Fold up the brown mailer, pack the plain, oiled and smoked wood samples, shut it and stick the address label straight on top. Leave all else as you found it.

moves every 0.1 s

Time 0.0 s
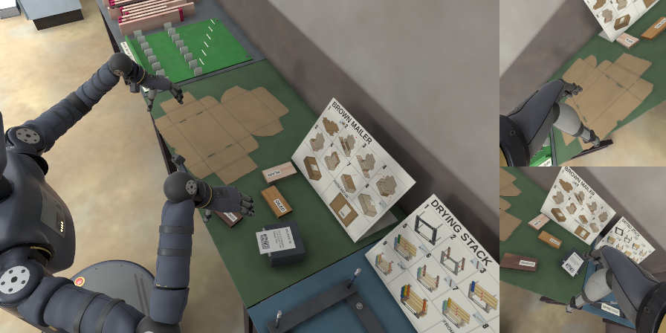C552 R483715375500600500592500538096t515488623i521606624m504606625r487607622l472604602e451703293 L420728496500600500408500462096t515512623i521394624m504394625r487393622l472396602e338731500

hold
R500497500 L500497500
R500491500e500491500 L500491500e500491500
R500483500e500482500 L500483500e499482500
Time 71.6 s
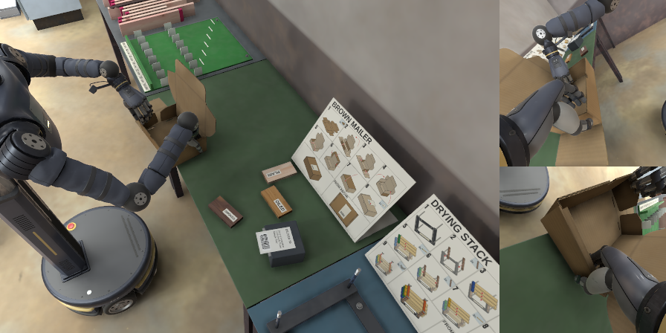C552 R448779486548588503430536562003t520542623i520562624m504558624r488555620l478564609e407745406 L385765515517598486426522564035t515479625i521429625m504427625r488427622l473425609e287736564

R504512497498504501500 L495484522493501493500
R503511497t501534479i500479492m500491496l496499500 L488495532489501489500i500499500
L485500538488500486500i498497501
L484502539488500486500t500499500i498498501r500502500l500502500
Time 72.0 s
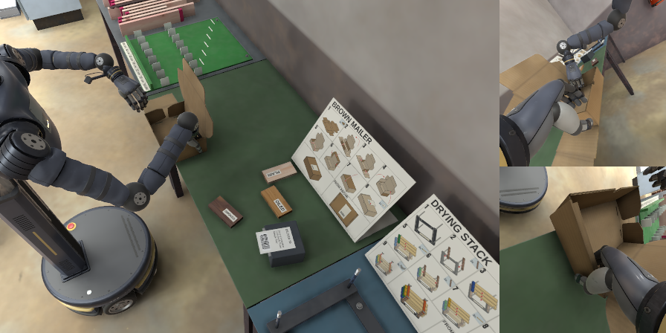C552 R448779486548588502432536564002t521543622i519563624m504558624r488553619l476561609e407745406 L380760526532591472432542560035t515479625i522429625m504427625r488427622l473425609e273729566

L481507538487500486500t500494499i499502500m500502500
L476513537487500486500t500498500i500502500
L472517537488500486500
L471519537488500487500
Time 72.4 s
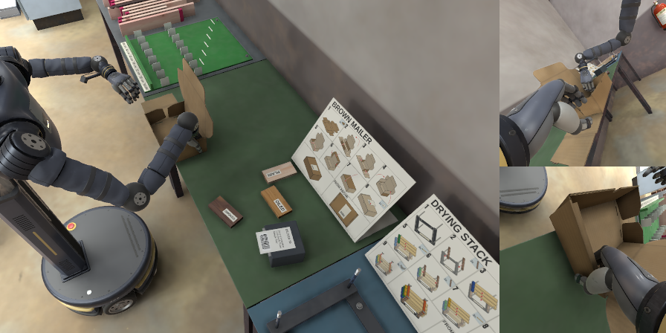C552 R448779486548588502432536564002t520543622i519563624m504558624r488553619l476561609e407745406 L368765544552573455446569548031t515476624i521430626m504429625r488429622l473427609e260734556

L474526534488500487500
L478533530489500488500
L482539526489501489500e521523488
L487539522491501491500
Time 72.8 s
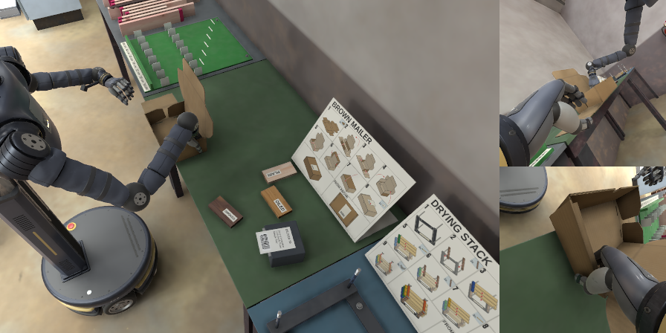C552 R448779486548588502432536564002t520543622i519563624m504558624r488553619l476561609e407745406 L358778557564553445460585535032t515476625i521430626m504429625r488429622l473427609e263745548

L494526512495501495500
L499510503
hold
L502501499500500501500
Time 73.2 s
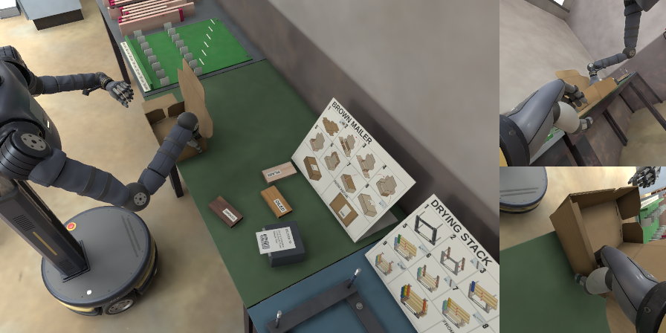C552 R448779486548588502432536564002t520543622i519563624m504558624r488553619l476561609e407745406 L356782558565550443463587533032t515476625i521430626m504429625r488429622l473427609e269748547

hold
Rt500526485i501484494m501493497l497500500 L504499499500501501500t500503500i500498500m500498500r500498500l500498500
R503509498t500510496i501494499m500498499l499500500 L515490496505504504500
R503506499t500499500i500501500m500501500r500501500l500501500 L527479492510508508500t500502500
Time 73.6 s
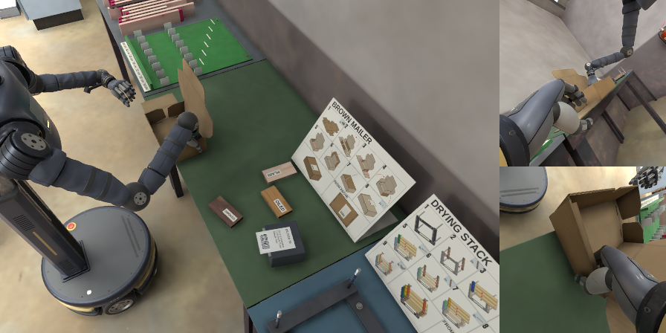C552 R448779486548588502432536564003t521543622i519563624m504558624r488553619l476560608e407745406 L359780558563553443461585537035t515478625i521428626m504428625r488428622l473426609e269747548

R503504500t500498500i500502500m500502500r500503500l500503500 L532474490511510510500
R502502501499502500500t500497500i500503500m500504500r500504500l500504500 L532474489511510510500
R497500501501506500500t500497500i500503500m500504500r500504500l500504500 L531474489512510510500
R492500499503511501500l500504500 L530474489512510510500e525482523
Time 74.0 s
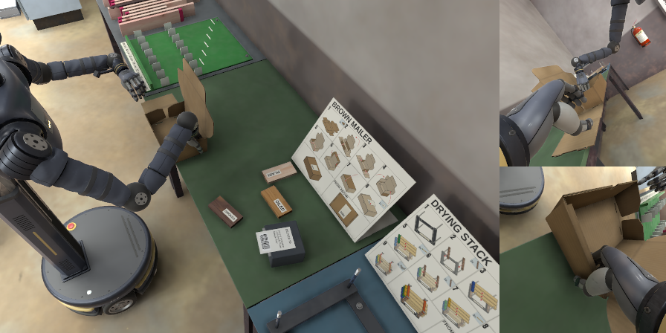C552 R448779486547588499435536567011t521539622i519567624m504561624r488557619l476564608e407745407 L372770553544572446457570557036t515479625i521428626m504428625r488427622l473425609e276741558

R490499498503513501500i500502500 L529477487512507510500e526484520
R490499498503513500500t494494502i502503501m500499502r500500502l496500501 L529481483512504509500e525488514
R492499499503510500500m500501502 L529487479512500509500
R494500499502507500500t498513496i501494499m500499499r500504502l497500501 L529491476513495510500
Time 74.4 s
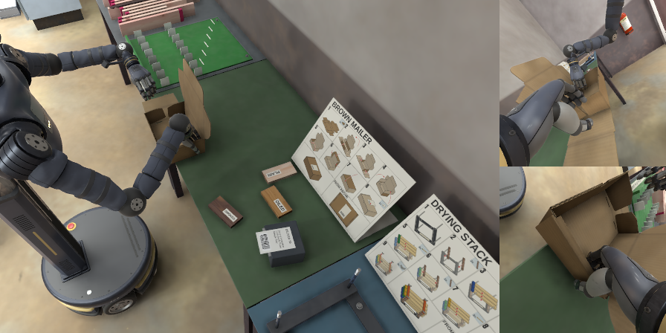C552 R443779485546589495449532580020t516532624i520570625m504564626r488559621l473565609e403749404 L386762545526588460450548572036t515479625i521428626m504427625r488427622l473425609e287735565

R497500499500504500500t502528488i500486496m501494496l499500500 L528494474514494510500
Rt504530486i500485495m501493496 L528495474514494510500
Rt503521489i500487496m500493497l499497500 L529495474513494510500
Rt502517492i500489497m500494498 L527495476512494509500
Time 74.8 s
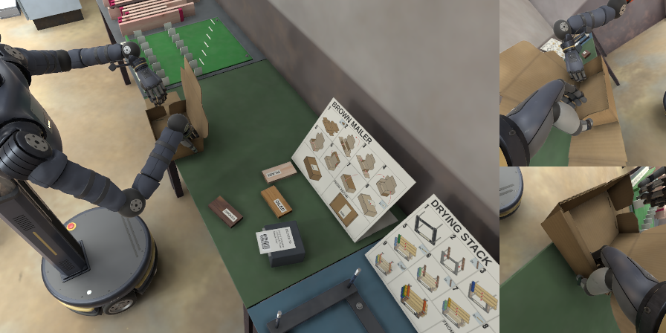C552 R443779485546589493451532581005t516543621i521565624m504562623r488563622l474565609e402750404 L399760534514597482438523575036t515479625i521428626m504427625r488427622l473425609e300732568

Rt503521490i500486496m500493498 L517496485508496505500
Rt503524487i500484495m500492497
Rt502518491i500488496m500494498
Rt502519491i499486496m500492497r500498500l499497499
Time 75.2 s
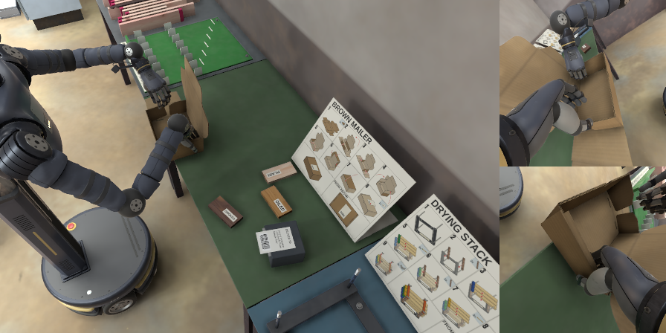C552 R443779485546589494451532581005t516543621i521565624m504561624r488563622l474564609e402750404 L401759532512598487435518574036t515479625i521428626m504427625r488427622l473425609e306731567

hold
R500501500
Rm501492498l499501501
hold
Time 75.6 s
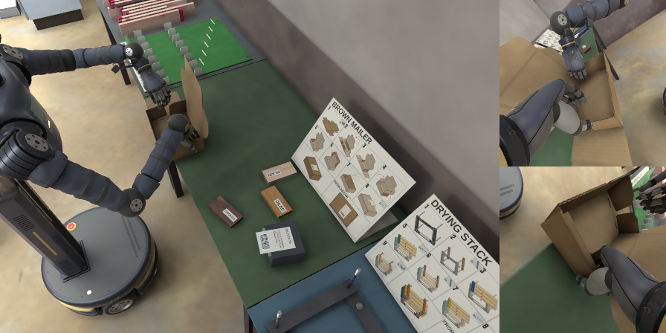C552 R443779485546589493451532581005t516543622i520564624m504561624r488561622l473561609e402750404 L401759532512598487435518574036t515479625i521428626m504427625r488427622l473425609e306731567

R499499499t503521490i500485495m501491497r500499500l499500501 L499500500
R498499499 L498500500
R498499499 L497499500
hold
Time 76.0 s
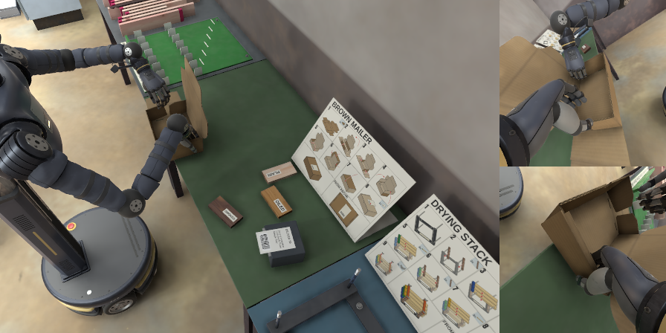C552 R442779485546589494450531581004t517542622i520564624m504560624r488560622l474561609e402750403 L401759532512598487435518574036t515479625i521428626m504427625r488427622l473425609e305731568

L500500500
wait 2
R500501500499501500500 L503506505502503501500
R499503500498502499500 L506513511504508503500
R500506501498502499500 L507521510505507504500
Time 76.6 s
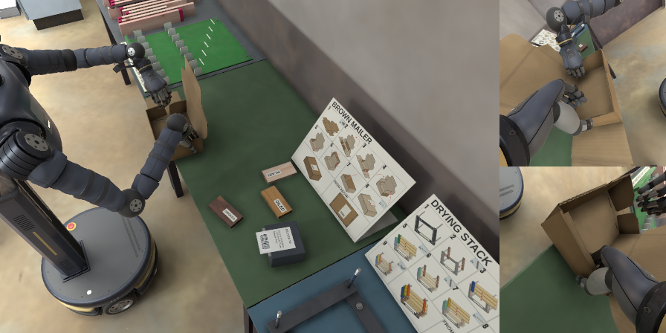C552 R442779485546588492451532581004t517542622i520564624m504560625r488560622l474561609e401750404 L401761534510599488438515577036t515479625i521428626m504427625r488427622l473425609e308731567

R500508500t503523490r499499500l498499500 L506527504505501504500
R500509500499500500500t503527486i500484494m500491496 L505525493504502503500
Rt504532482i500482493m500490496 L506518482503506502500
R501508499t505535480i500482493 L508513475503509501500
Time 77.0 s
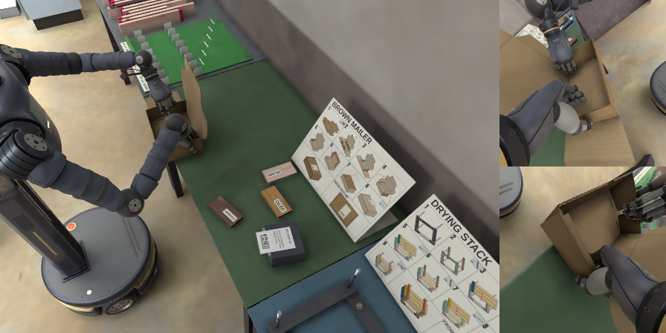C552 R441780485547588492453533581004t516541623i520562624m503558624r487559622l473560609e401750404 L404772532504600494444507582036t515479625i521428626m504427625r488427622l473425609e314734564

L508510472502510501500
Ri500482493l499500500 L504509472502511501500
L498509473503512502500
L491509474502510502500
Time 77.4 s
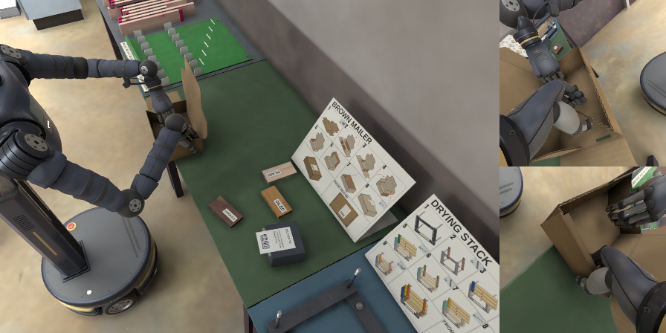C552 R441780485547588492452533581003t516541623i519562624m503558624r487559622l473560609e401750404 L405776520501600498458502591037t515479625i521428626m504427625r488427622l473425609e321736560

L486507475502506501500
R501505499 L488505483
R501501499499500499500 L495502493t501499500
R503499498500497498500 L499501493499496500500
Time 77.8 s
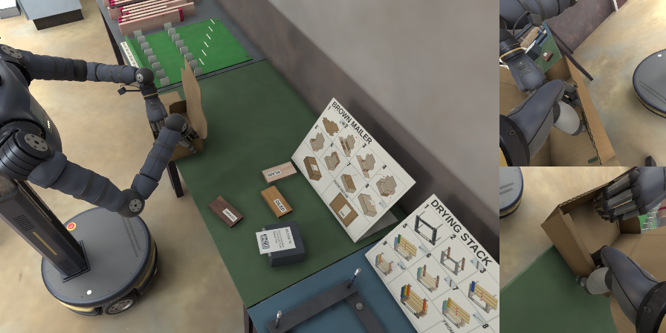C552 R442779485548588492452534581003t517542623i519562624m503559624r487559622l473560609e401750404 L400778512500600500463500593037t514479625i521428626m504427625r488427622l473425609e320738559

R506498497500492497500 L499500485499492500500
R509498495501488496500 L498500476500488500500
R510499493502485495500t503530483i501482493l500501500 L498500470500484500500t503498499
R510499493503484495500t502523489i501486496m501492497 L499500469500483500500
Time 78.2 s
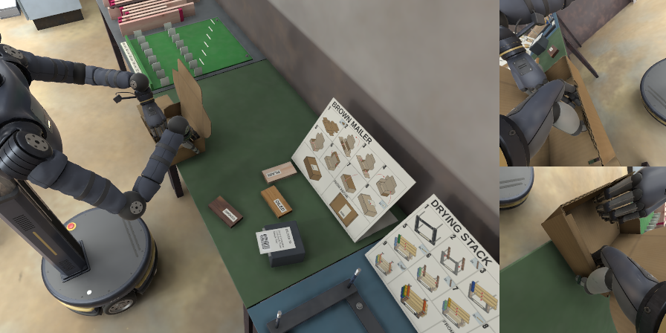C552 R445779484553585502441535573004t517542623i520563624m503559625r487559622l473560609e403748400 L400778503500600500447500585036t515479624i521428626m504427625r488427622l473425609e318741557

R510500493503484496500 L500499469500484500500
R508503495501489497500i500487495 L501499477500488500500e503507492
R504506498500495498500 L501500489500494500500
R501508500500498499500
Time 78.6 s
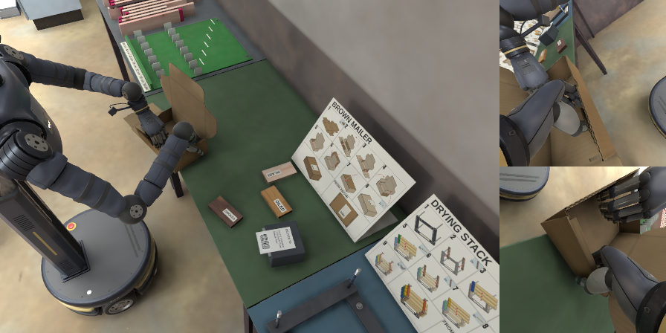C552 R448779482555583514431536563004t517542623i521563624m504559625r487559622l473561609e405747396 L400778494500600500434500575035t516478624i521428626m504427625r488427622l473425609e319744553

R501510499t502527486i499485495m501492496 L500499502499499499500t500500501
R501511499t503531483i499484494m501491496 L502496511498499498500
Rt504535479i499482493m501490495 L504492523496498497500
Ri499481493 L504490529495498496500
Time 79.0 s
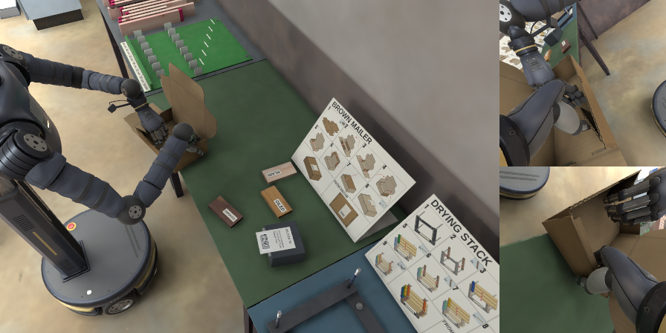C552 R448779482555582516430535562004t517541623i521562624m504559624r487559622l473561609e405747396 L400776496503600498432503574036t515479624i521428626m504427625r488427622l473425609e316743555

Rt505537476 L503489529495497496500
L498486526495495495500
L492483523495492495500
L489481521495491495500t499500500
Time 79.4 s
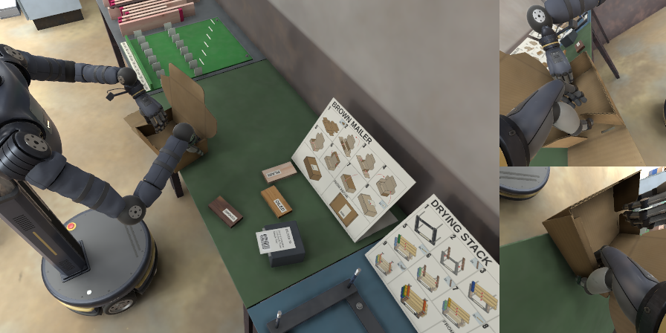C552 R448780482555582516430535562003t517542623i520562624m504559624r487559622l473561609e405747396 L400770508511599491428514568036t516479625i521428626m504427625r488427622l473425609e306740561

L489480518495492495500
L491477512495495495500
L494474506495498495500
L497481502497500497500
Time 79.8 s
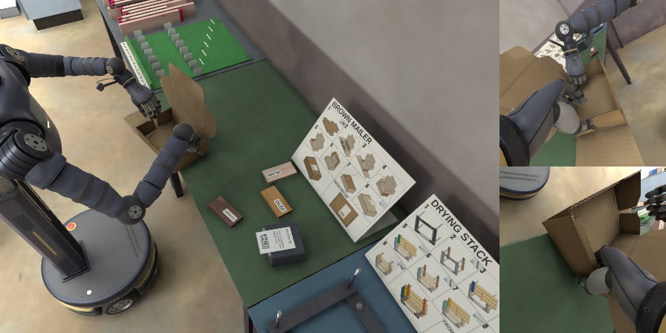C552 R448780482555582516430535562003t517542623i520562624m504559624r487559622l473561609e405747396 L395758514521596484424527559036t515479625i521428626m504427625r488427622l473425609e296736565

L500493501
hold
hold
hold
hold
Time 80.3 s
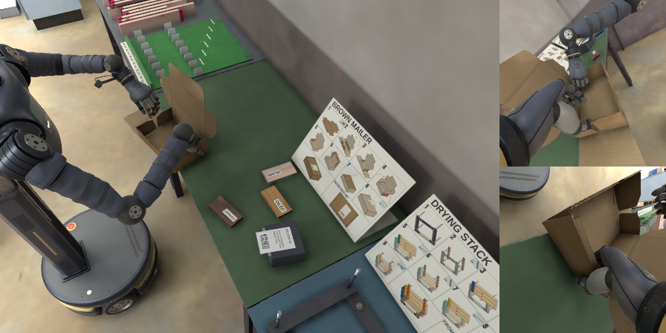C552 R448780482555582516430535562003t517542623i520562624m504559624r487559622l473561609e405747396 L394756514522596483424527559036t515479625i521428626m504427625r488427622l473425609e295735566

hold
L503502501
hold
L503501501
hold
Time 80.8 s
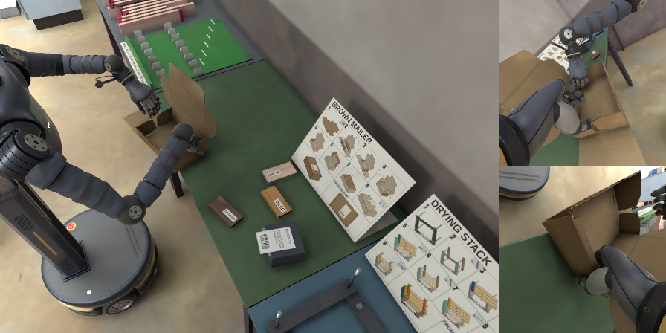C552 R448780482555582516430535562003t517542623i520562624m504559624r487559622l473561609e405747396 L395756515522596483424527559036t515479625i521428626m504427625r488427622l473425609e296735566

hold
L486507516494500494500t500499500i500501500r500502500l500502500
L471512531490500488500t501494499i500504499m500502499
L466514538489500485500t500498500i500502500m500502500
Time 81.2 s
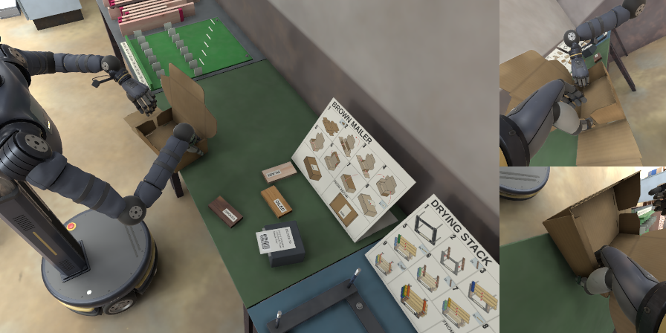C552 R448780482555582516430535562003t517542623i520562624m504559624r487559622l473561609e405747396 L389759520530592476427538557033t515477624i521429625m504428625r488429622l473426609e282732567

L468515538488500485500e443493488
L469515538488499486500e453508476
L469515537489500486500
L468516537489500486500
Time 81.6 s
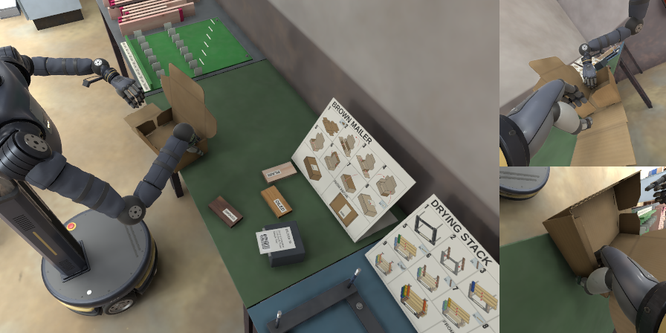C552 R448780482555582516430535562003t517542623i520562624m504559624r487559622l473561609e405747396 L376763534548580463437560549032t515476625i521430626m504429625r488429622l473427609e261734558

L468517536489500486500
L472525531489500487500
L477534526490500488500e508524479
L482541521491500490500e517522485
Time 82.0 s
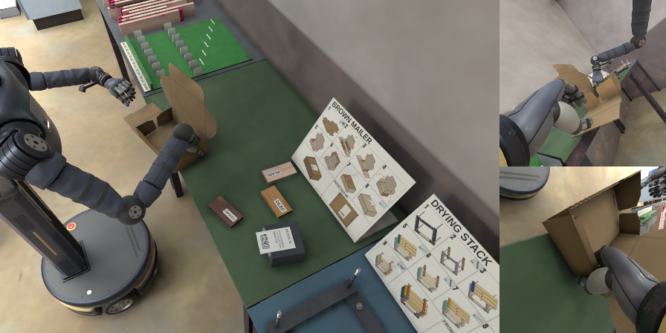C552 R448780482555582516430535562003t517542623i520562624m504559624r487559622l473561609e405747396 L363771548563561452452579537032t515476625i521430626m504429625r488429622l473427609e258744545

L487544515493501492500e525521489
L495545506496501495500e528518492
L503543498e527515494
L511534491e523513494
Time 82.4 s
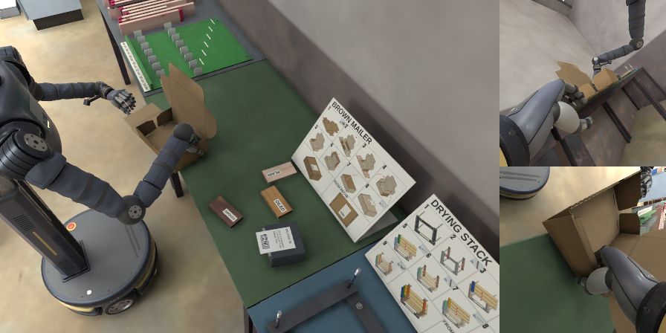C552 R448780482555582516430535562003t517542623i520562624m504559624r487559622l473561609e405747396 L359792553569549447461587530032t515476625i521430626m504429625r488429622l473427609e270753541

L517523487e519510494
L521512485e513507494
L522501485e506505495
L515485490
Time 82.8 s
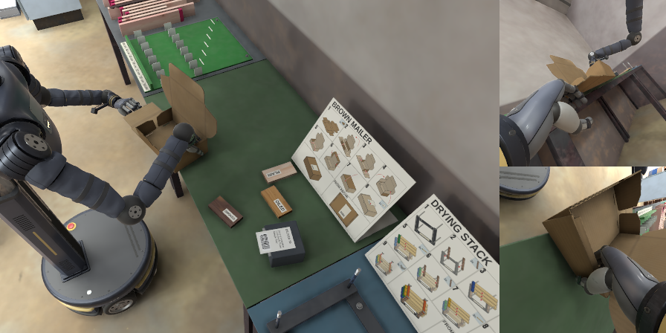C552 R448780482555582516430535562003t517542623i520562624m504559624r487559622l473561609e405747396 L367797546569550447461587531031t515476625i521430626m504430625r488429622l473427609e276756539

L508472495501500501500
L507467496501500502500
L510468494501500502500
L514473490
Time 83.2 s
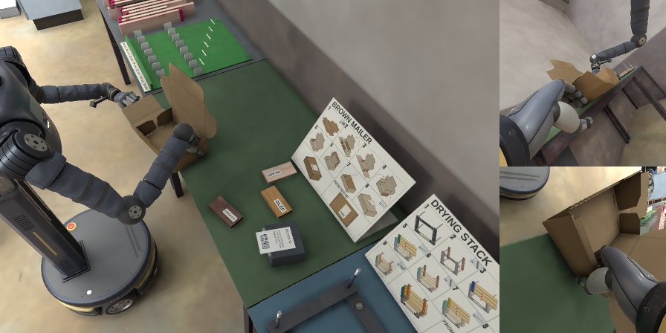C552 R448780482555582516430535562003t517542623i520562624m504559624r487559622l473561609e405747396 L370784544568552448459585532031t515476625i521430626m504430625r488429622l473427609e269754540

L517480486501500501500e496496503
L521492481501500502500
L525500479502500502500t500503500i500498500m500497500r500498500l500498500
L525499482506501501500
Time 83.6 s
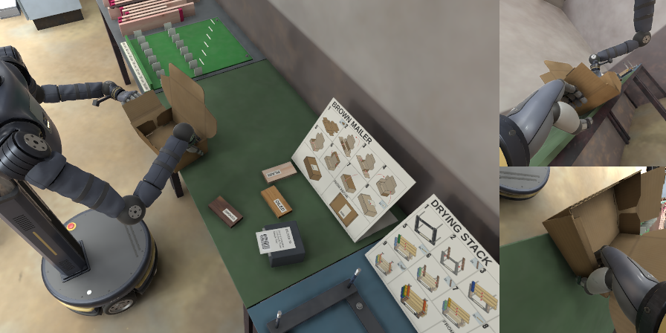C552 R448780482555582516430535562003t517542623i520562624m504559624r487559622l473561609e405747396 L377779537567554449457584533031t515476625i521430626m504430625r488429622l473427609e271754540

L524494488510502500500t500502500m500497500
L522490493514502498500m500497500
L521486497517503497500
L520487499518503497500
